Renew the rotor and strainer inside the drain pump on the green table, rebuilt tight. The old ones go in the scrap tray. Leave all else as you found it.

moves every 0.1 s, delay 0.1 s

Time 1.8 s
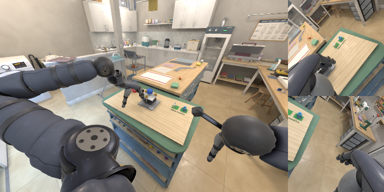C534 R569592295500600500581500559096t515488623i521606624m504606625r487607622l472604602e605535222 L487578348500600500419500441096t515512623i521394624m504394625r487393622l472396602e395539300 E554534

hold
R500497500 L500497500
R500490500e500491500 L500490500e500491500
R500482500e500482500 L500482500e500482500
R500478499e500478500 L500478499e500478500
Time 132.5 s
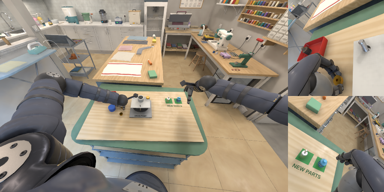C546 R575621364500600500514500599096t515488623i521606624m504606625r487607622l472604602e610555271 L458656366500600500550500413017t515470624i524438625m507437625r490457556l478458551e407562323 E522546

L500499500500503500500t500503500i500497500m500497500
L500492500t500504500i500496500m500496500
L500480500500501500500t500506500i500493500m500493500r500502502l500501502
L502468499500504500500r500503504l501502503
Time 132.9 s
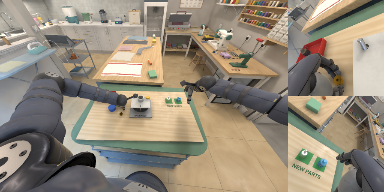C546 R575621364500600500514500599096t515488623i521606624m504606625r487607622l472604602e610555270 L458655366500600500547500412023t515473624i524435625m506435625r490457556l478458551e406561323 E522546

L505458500500510500500r500502507l501502506e485480491
L511453500500521500500l500501503
L518454501500533500500r500500503
L522461501499542500500r500500502l500500502
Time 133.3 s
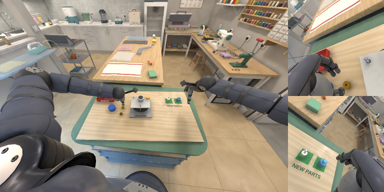C546 R575621364500600500514500599096t515488623i521606624m504606625r487607622l472604602e610555271 L461635366500600500524500403034t515478624i524429625m506429625r490459563l478460556e396552316 E522546

L524469502500547500500r500500502e485488485
L524478502500546500500r500500502
L523485502500542500500r500500502l500500502
L521490502500539499500
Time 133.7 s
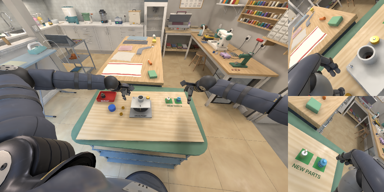C546 R575621364500600500514500599096t515488623i521606624m504606625r487607622l472604602e611555271 L472623367499600500458499409034t515478624i524429625m506429625r490459565l478460558e392548312 E522546

L519493502500537499500
L518494502500534500500l501501501
L517495502500533500500e512503511
L518496502500534500500e512516512
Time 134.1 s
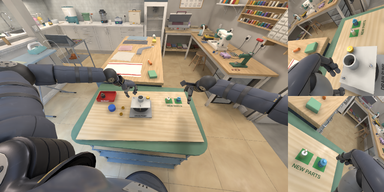C546 R575621364500600500514500599096t515488623i521606624m504606625r487607622l472604602e611555271 L480619367499600500417499444034t515478624i524429625m506429625r490459566l479461560e396547316 E522546

L518498501500535500500e514526514
Re501499500 L520498501500538500500e522525517
L522499501500543500500e534519523
L526500502500548499500e546514527
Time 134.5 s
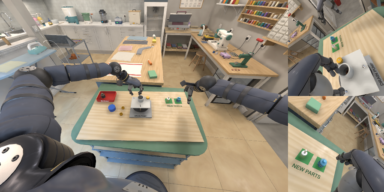C546 R575621364500600500514500599096t515488623i521606624m504606625r487607622l472604602e611554271 L488618368499600500400499496034t515478624i524429625m506429625r490459566l479461560e406556323 E522546

L527501502500549499500e555510527
L527503502500549500500e564508525
L526504502501549500500e571506521
L523505501501545500500
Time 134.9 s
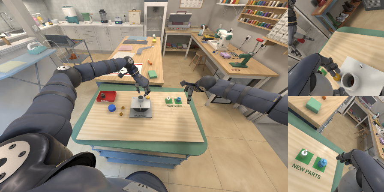C546 R575621364500600500514500599096t515488623i521606624m504606625r487607622l472604602e610554270 L500619369500600500423500564034t515478624i524429625m506429625r490459566l479461560e433560334 E522546

L518506500500536500500
R499500499 L511505500500525501500e542500501
L504502501501512501500e522495501
L500500501e507498501
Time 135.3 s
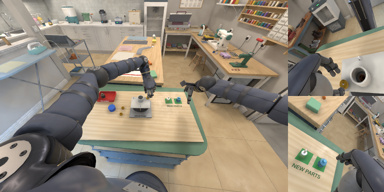C546 R575621364500600500514500599096t515488623i521606624m504606625r487607622l472604602e610554271 L507621369500600499460501592034t515478624i524429625m506429625r490459566l479461560e450562335 E522546

R500499500 L499500500
hold
L500504501t500499500m500501500
L501513501t501492499i500504500m500504499r500500499l500499499
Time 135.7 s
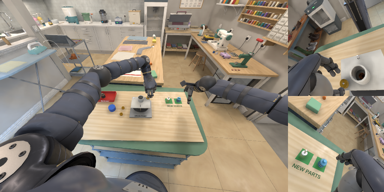C546 R575621364500600500514500599096t515488623i521606624m504606625r487607622l472604602e611555271 L507622369500600500462500593034t515478624i524429625m506429625r490459566l479461560e453562335 E522546

L500520501t500499500i500501500m500501500r500501500
L499518501t501490498i499505499m500505498r500500499l500500498
L499513500t500499500i500501500m500501500r500500501l500500501
Lt501491498i500505499m500505499r500500498l500500499
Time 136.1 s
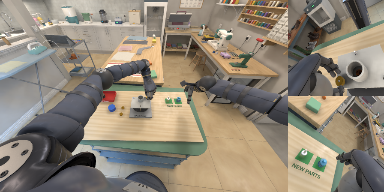C546 R575621364500600500514500599096t515488623i521606624m504606625r487607622l472604602e610555270 L507629370500600500462500593024t515471623i523433625m506433624r490460565l479461559e454566335 E522546

Lt499505501i501498500m500498501r500500501l500500501
Lt499506502i500498501
Lt499507502i500497501
L500500500t500503501
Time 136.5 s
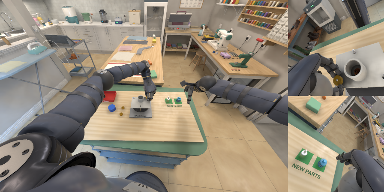C546 R575621364500600500514500599096t515488623i521606624m504606625r487607622l472604602e610555270 L507630370500600500462500593028t515475624i524432625m506432625r490460566l479461559e454566335 E522546

Lt500495500i500503500m500502501
L500500500500499500500t500492499i500505500m500504500
L500500501500497500500t500492499i500505500m500505500
L499500501500497500500t500498500i500501500m500501500
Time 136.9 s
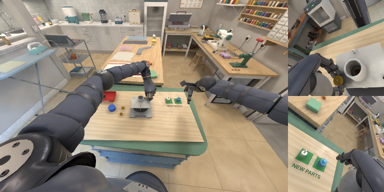C546 R575621364500600500514500599096t515488623i521606624m504606625r487607622l472604602e610555270 L507630370500600500461500592022t515471625i524435626m506434625r490460566l479461560e454566335 E522546

L499500500500497500500t501492498i499503499m500503499r500500499l500500499
L500500500500497500500t502483494i499508497m499508496r500500497l501500497
L500500500500497500500t503475491i498512496m499512495
L500499499500488500500t503477491r500500497
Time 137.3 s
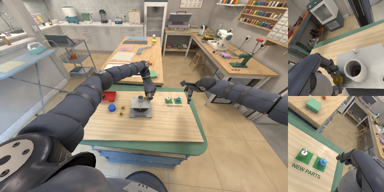C546 R575621364500600500514500599096t515488623i521606624m504606625r487607622l472604602e610555270 L507630370500600500456500590016t514467624i524437625m506436625r490460564l479461557e453566335 E522546

L500499499500475500500i498512497r500500497l501500497e466496499
L500499500500461499500r500500497
L500499500500451499500i498512496r500500497e444493493
L500499499500448499500r500500497l500500498
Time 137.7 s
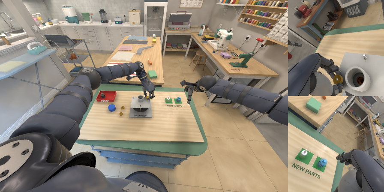C546 R575621364500600500514500599096t515488623i521606624m504606625r487607622l472604602e611554270 L507630370499600500416500554015t515467624i524437625m506437624r491460561l479461555e434564334 E522546

L500499500500449500500
L501499500500455500500e470479492
L501499500501464499500t502478492r499499498l500499498
R500500500 L500499501501470499500
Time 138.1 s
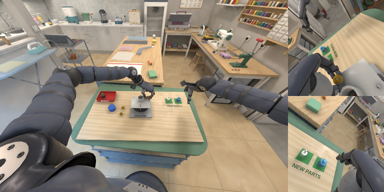C546 R575621364500600500514500599096t515488623i521606624m504606625r487607622l472604602e610554271 L507630370499600500400499491015t515467624i523437625m505437625r490460558l479460553e420556330 E522546

L500499501500471500500e499472499
L500499501500472500500r500499499l500499499
L500500501500474500500t502479492i499511496e503484500
L500500500500475500500e497503499
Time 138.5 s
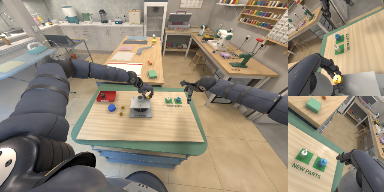C546 R575621364500600500514500599096t515488623i521606624m504606625r487607622l472604602e610554271 L507630369499600500412499452015t515467624i524437625m505437624r490459557l478459551e420547330 E522546

L500499501500475499500t501480493m500509497r500498499l500499500e495513499
L500500501500471500500i498510497
L500500501500464500500
L501499501500459500500t502481493
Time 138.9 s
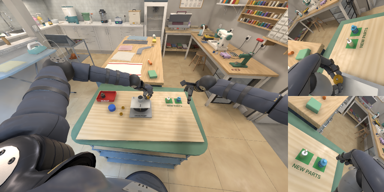C546 R575620364500600500514500599096t515488623i521606624m504606625r487607622l472604602e610554271 L507630369500600499442499419015t514467624i524437625m506437625r490457556l478458551e420552330 E522546

L501499501500454500500e525507509
L500500502500449500500t502482494i498509497m500508497
L500500502501445500500t502483494e544506511
L499500501500445501500i498508497m500506497
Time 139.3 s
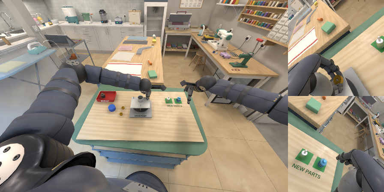C546 R575620364500600500514500599096t515488623i521606624m504606625r487607622l472604602e610554271 L507630369501600500513500401015t514468624i524438625m506438625r490457556l478458551e434555334 E522546

L499500501500452501500
L499500501500462501500t502481493
L499500501500477500500t502478492i498509497m500508497
L498500501499491500500t503476491i498510497m500509496
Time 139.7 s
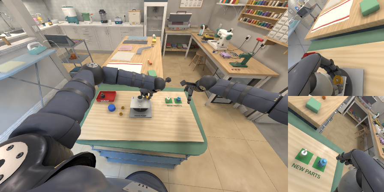C546 R575620364500600500514500599096t515488623i521606624m504606625r487607622l472604602e610554270 L507629369500600501564500423016t514468624i524438625m506437625r490457556l478458551e447559336 E522546

hold
hold
L498499501500503501500t502485495i499506498m500505498
L498498501500510500500t500497500i500501500m500501500e492491500
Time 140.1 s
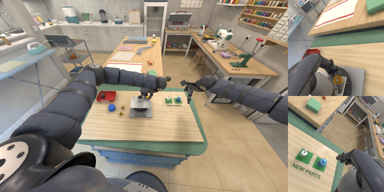C546 R575620364500600500514500599096t515488623i521606624m504606625r487607622l472604602e610554271 L507629370500600500564500423016t514468624i523438625m506437624r490457556l478458551e447559336 E522546

L498497501500527500500t500501500i500499500m500499500
L498495501500543500500t499502500i500497500m500497500
L499496500499551500500t499502499i500495500m500496500e457489495
L499497500499553500500t499502499i500497500e456490491
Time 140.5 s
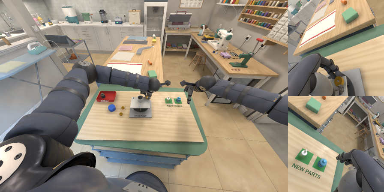C546 R575621364500600500514500599096t515488623i521606624m504606625r487607622l472604602e610554271 L507628370500600500514500401023t514473625i523435625m506435625r490457556l478458551e434555334 E522546

L500499500500554500500
Re501500500 L501499500500553500500e465492489
L501498499499545500500t501501500i500499500m500499500r500502504l501502502e479485492
L501496500499538499500r500501504l500501503
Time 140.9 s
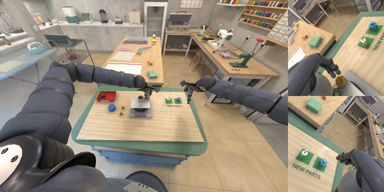C546 R575621364500600500514500599096t515488623i521606624m504606625r487607622l472604602e611554270 L507628370499600500449499414025t514474624i523434625m506433625r490457556l478458551e422552331 E522546

L501495500500534499500i500498500m501499500r500502507l501502506e492487496
L500496500500531499500l500501504
L500498500500528499500r500500504
L501500501500527499500m500499500r500500502l500500502e495518499
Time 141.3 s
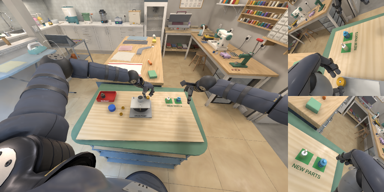C546 R575621364500600500514500599096t515488623i521606624m504606625r487607622l472604602e610554271 L508626370499600500412499453027t515474624i523432625m507432625r490459563l478461557e419548330 E522546

Re501500500 L501500500500528500500r500500502e496530499
L499501499500532500500t500501501e499534499
L499500499500536499500r500500502l500500501e507534501
L499502499500539500500
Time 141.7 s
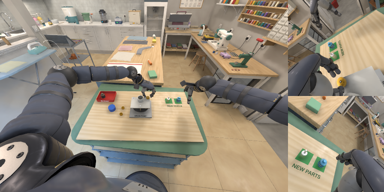C546 R575621364500600500514500599096t515488623i521606624m504606625r487607622l472604602e611554271 L508626370500600499400500498028t514475625i523432625m506431625r490459565l478461558e420562330 E522546

R500500500 L499505500501545500500l501500501
L500505501501550500500
R501500500 L500506500500552500500
L501505499500550500500
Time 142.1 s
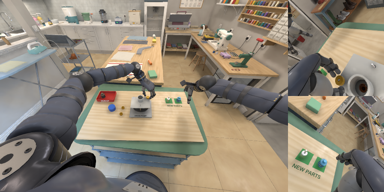C546 R575620364500600500514500599096t515488623i521606624m504606625r487607622l472604602e610554271 L507628370500600500418500557029t514475625i523432625m506431625r490459566l479461559e431567332 E522546

L500504499500542501500e553496504
L500502500501531501500e540492501
L499499500501517501500
L499500500
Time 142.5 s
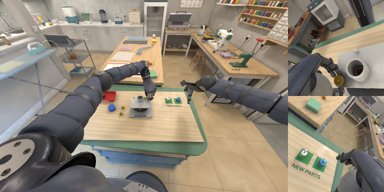C546 R575621364500600500514500599096t515488623i521606624m504606625r487607622l472604602e610554271 L507630369501600499461501592029t514475625i523432625m506431625r490459567l479461559e454567335 E522546

hold
hold
hold
hold
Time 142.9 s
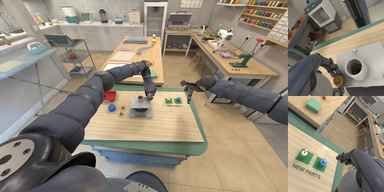C546 R575621364500600500514500599096t515488623i521606624m504606625r487607622l472604602e610554270 L507630370500600500462500592029t514475625i523432625m506431625r490459567l479461559e455567334 E522546

hold
L500499500
hold
hold
L500500500500499500500t501497500m500501501
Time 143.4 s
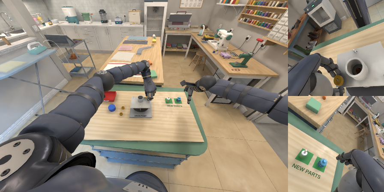C546 R575621364500600500514500599096t515488623i521606624m504606625r487607622l472604602e610554271 L507629370500600500462500592029t514475625i523432625m506431625r490459567l479461559e455567335 E522546

L500500500500498500500t501493500i500503501m500504501
L499500500500497500500
L499500500500497500500i500504500m500506499
L499500500500497500500t500497499i500502499m500502499
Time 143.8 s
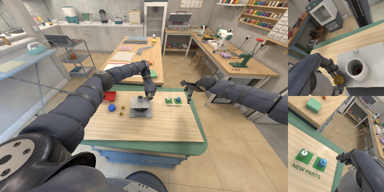C546 R575621364500600500514500599096t515488623i521606624m504606625r487607622l472604602e610554271 L507630370500600500458500591020t515470625i523435626m506435626r490459567l479461559e453567335 E522546

L500500500500495500500t501490497i500505499m500504498r500500498l500500499
L500500500500485500500t502481493i499508497m499508496r500500497l500500497
L500499499500472500500t503476490i498511496m499511495
L500499499501459499500t502484494i499507497m500507497r500500497e448498496
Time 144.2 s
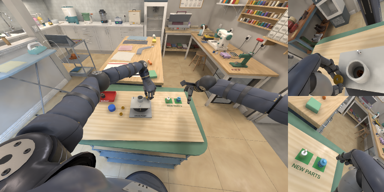C546 R575621364500600500514500599096t515488623i521606624m504606625r487607622l472604602e610554270 L507630370499600500443500582016t515467624i524436625m506437624r490459564l479460557e449567335 E522546

L500499499501450499500t502485495i499507498r500500497l501500498
L500498499500448499500m500506498l501499498
L501498499500449499500t502481493i498510497m499509497r500500497l500499498e456484489
L501499499500456499500t502479492i498511497m499510496r500500497l500500498
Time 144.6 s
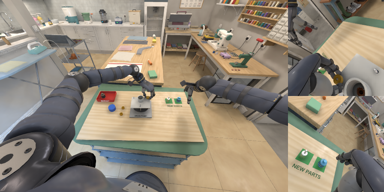C546 R575621364500600500514500599096t515488623i521606624m504606625r487607622l472604602e611554271 L507630370499600500403499523016t515467624i524436625m506437624r490459561l479460555e427567331 E522546

L501498500500464499500t503477492l500500498
L501498500500468500500t503480493i498510497m500509497r500499497l500499498e491479498
L501499500500470500500t502482494i499508497m500507497l500499498
L502499500500471499500t502485495i499507498m500506498e502479501
